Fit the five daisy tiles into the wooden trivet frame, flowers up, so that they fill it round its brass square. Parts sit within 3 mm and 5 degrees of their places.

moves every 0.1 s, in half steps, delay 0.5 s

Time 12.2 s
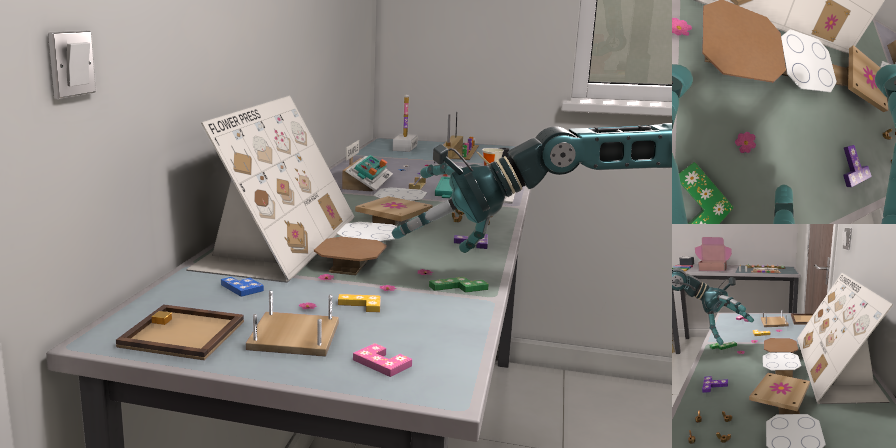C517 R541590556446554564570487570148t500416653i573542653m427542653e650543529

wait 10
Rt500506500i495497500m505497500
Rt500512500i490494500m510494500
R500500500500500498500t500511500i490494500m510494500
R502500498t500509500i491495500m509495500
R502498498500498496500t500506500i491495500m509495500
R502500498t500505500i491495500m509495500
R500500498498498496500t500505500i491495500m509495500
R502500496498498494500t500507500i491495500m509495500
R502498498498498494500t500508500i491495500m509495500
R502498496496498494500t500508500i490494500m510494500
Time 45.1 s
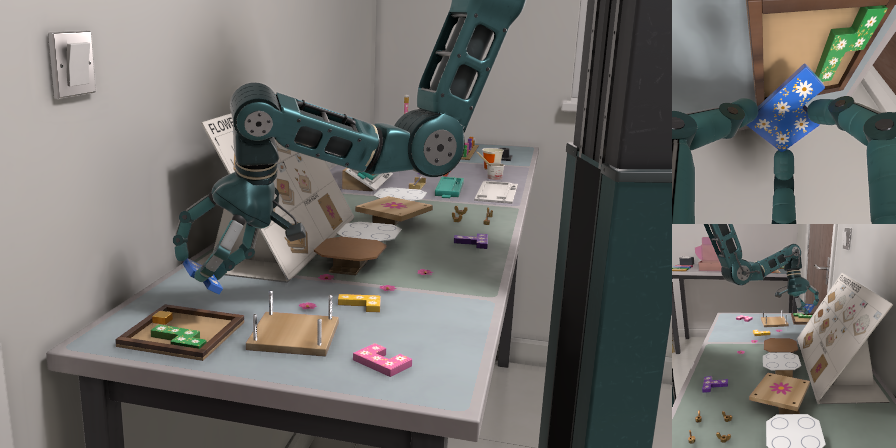C517 R451595505446583487444453431047t500468652i526515652m472516652e533552522

R494520486522464468500i485492494m516487493
R494522490520472462500i485492494m516487493
R494524494514482464500i485492494m516487493
R496526496510492470500i485492494m516487492
R500524500506496482500i485493494m516487492
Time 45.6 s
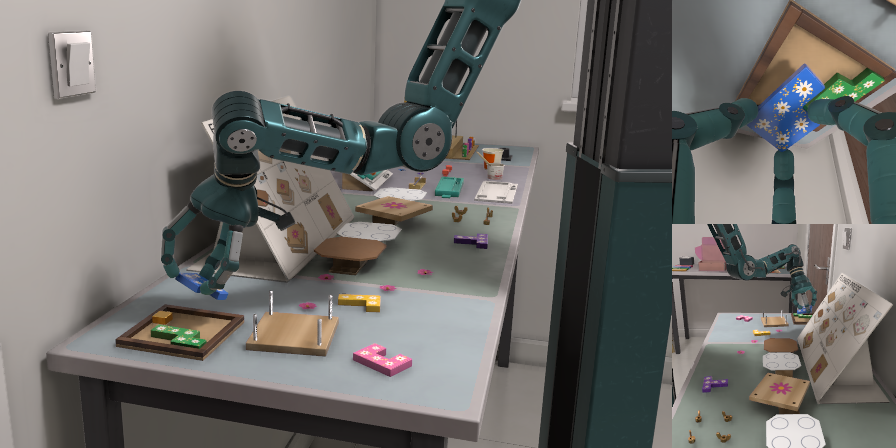C517 R450598501463593490478481404047t500468652i526515652m472516652e527549517

R502520500502500492500m516487493
Ri485493494m515487493
R500502500500500500500i485493494m515487493
Ri485493494m516487493
Ri485493494m516487493
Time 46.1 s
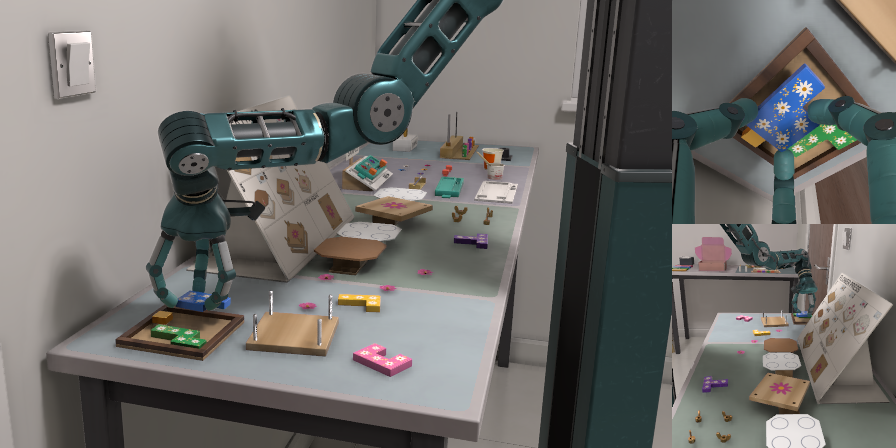C517 R449605498497600501499501400047t500467652i526515652m472516652e509535508

Ri485493494m515487493
R502504502502502500500i485493494m515487493
R504506502502504500500i485493494m515487493
R504508500502504500500i486493494m516487493
R502510500i486493494m516487493
R500508500m515487493
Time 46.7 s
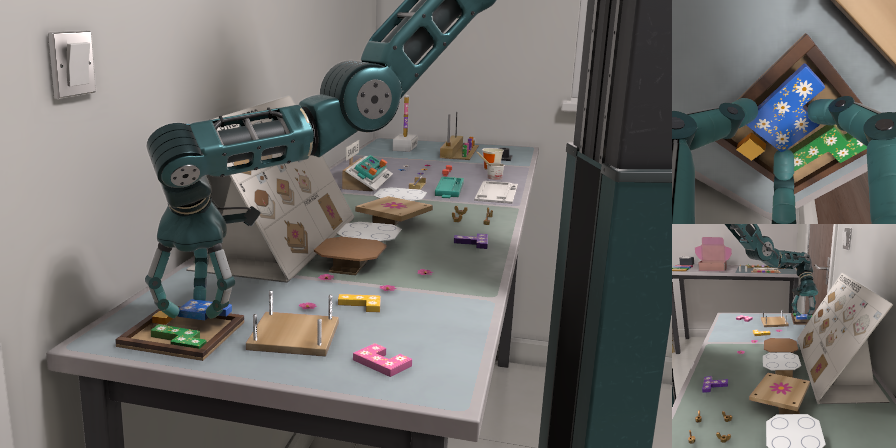C517 R450607499499600501499501400047t500467652i526515652m472516652e508533507

R502504502t500510497i489495496m512490495
Rt500504499i496498499m504496499
Rt500499500i501500500m499500500
Rt500499500
Rt500498500i501501500m499501500
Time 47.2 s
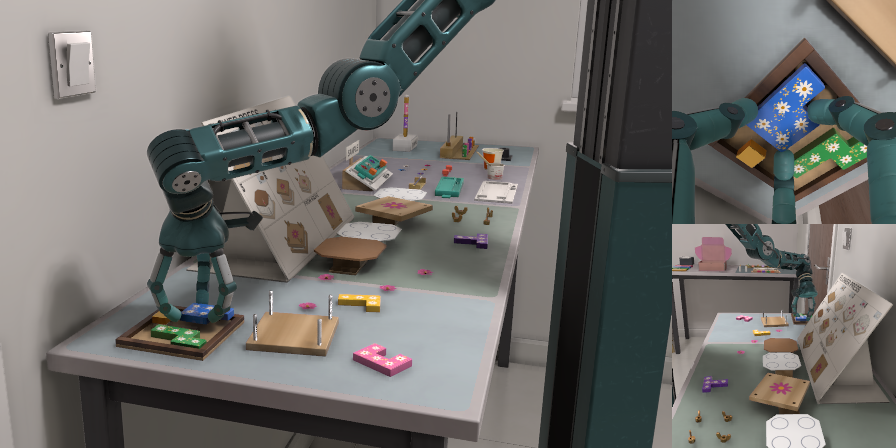C517 R450609499499600502497502400047t500467652i526515652m472516652e507533507

Ri501501500
Rt500499500
Ri503501500m499500500
hold
hold
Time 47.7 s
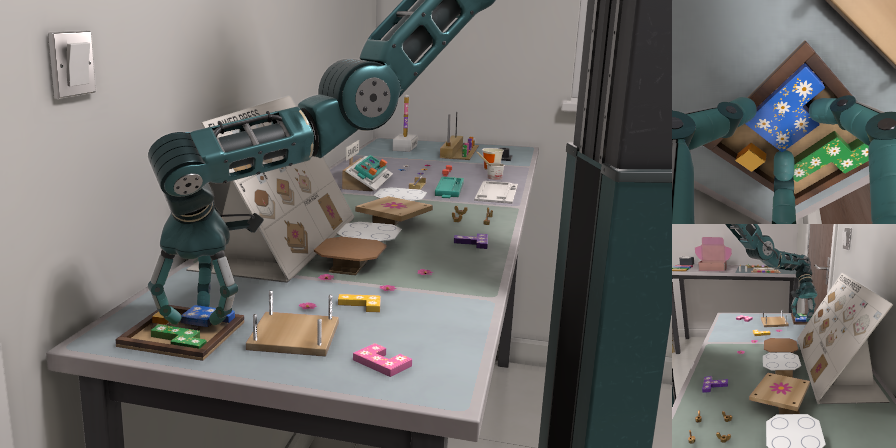C517 R451610499499600502497502400051t500466652i528516652m470517652e507533507

hold
R500482500t500499500
R500464498498498504500
R506456492496496512500
R514456486492492520500
R524462474488484528500
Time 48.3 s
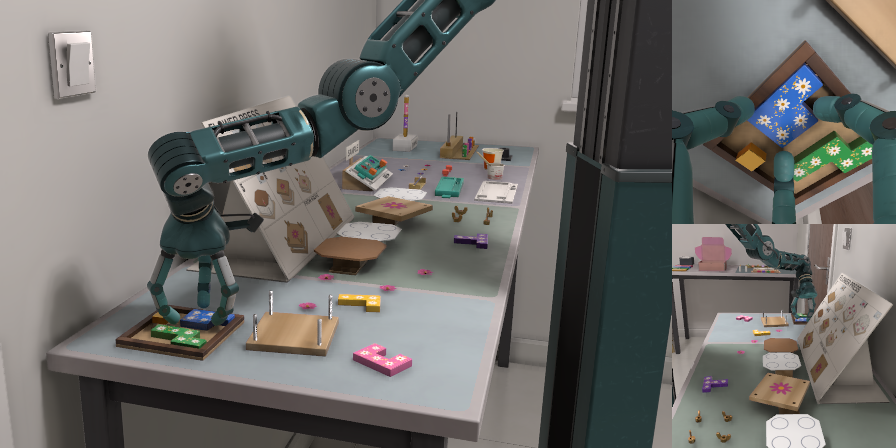C517 R451610499499600502497502400055t500464652i531518652m469518652e507533507

R534470460488476532500
R551482441492464524500
R561492425498456512500
R561502419504454500500
R557506425508456492500
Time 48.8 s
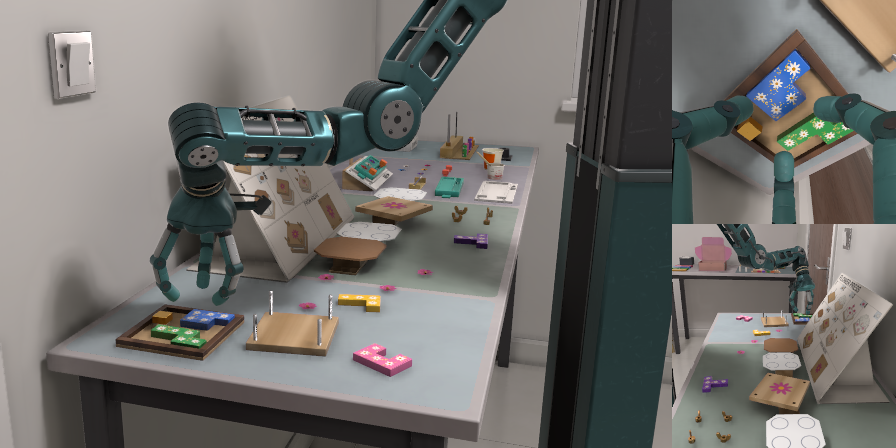C517 R452600496488599497501498400055t500463652i531518652m469518652e516540510

R545508445508468492500
R528508466504480496500
R514506484502490498500
hold
hold
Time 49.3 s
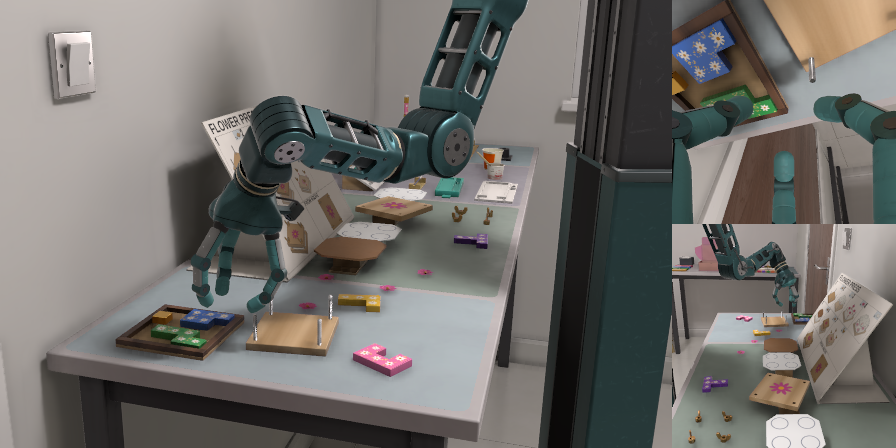C517 R468597476480597488541497409055t500463652i531518652m469518652e536550510

hold
Ri501501500m499501500
Rt500493502i507504502m493504502
Rt500478504i520511504m480511504
Rt500467503i533519502m467519502
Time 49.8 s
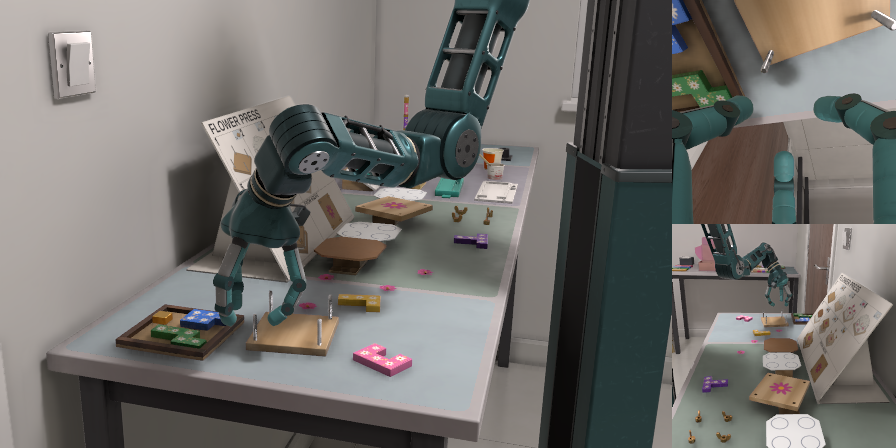C517 R472598472483598489550499413055t500463652i531518652m469518652e537550508

Rt500464499i534520498m466520498
Rt500476497i524514496m476514496
Rt500483496
hold
hold
Rt500499500
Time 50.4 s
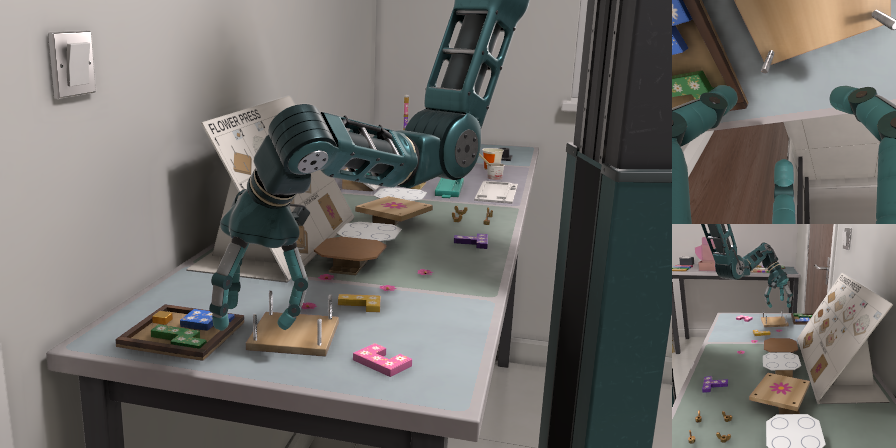C517 R472598472483598489550498413111t500437657i556532656m444532657e537550509

R500496500t500507500i498499500m502499500
R500476500t500514500i493496500m507496500
R498454504i490494500m510494500
R490434524502504498500t500509500i491495500m509495500
R481428546504508498500t500506500i491495499m509495499
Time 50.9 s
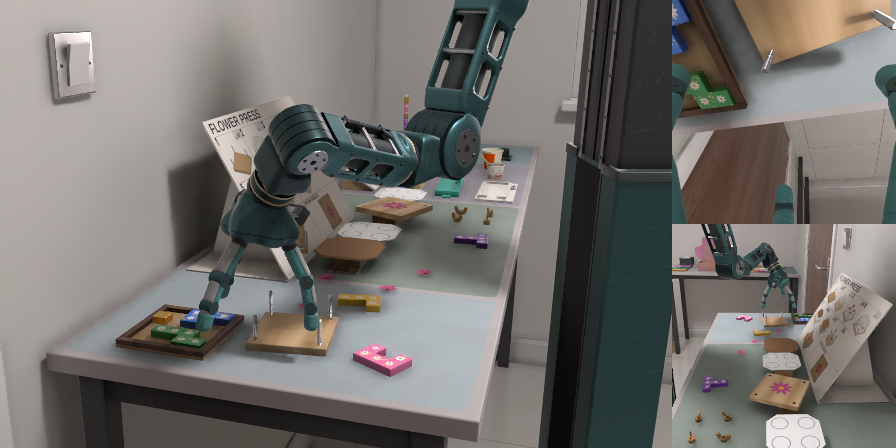C517 R472598472483598489550498413148t500414652i573542653m427542653e537550509

R475454562498510510500t500505500i491495500m509495500
R475486566492510524500t500505500i490494500m509495500
R481500556490508522500t500506500i490494500m510494500
R488500538494506514500t500507500i490494500m509495500
R494500518t500508500i490494500m509495500
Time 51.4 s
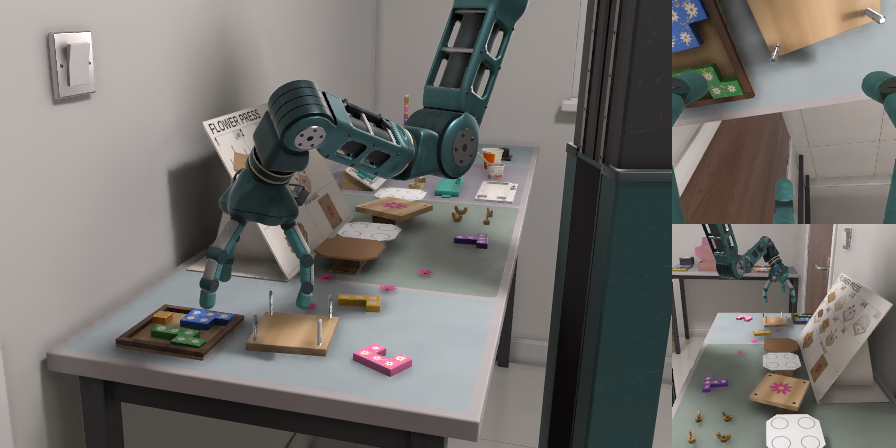C517 R470587475483598490548499412126t500429653i562536653m438536653e534549508

Rt500508500i490494500m510494500
R500502498500500500500t500508500i490494496m510494498
Rt500508500i490494491m510494493
Rt500508500i490494487m510494488
Rt500511496i490494488m510494486
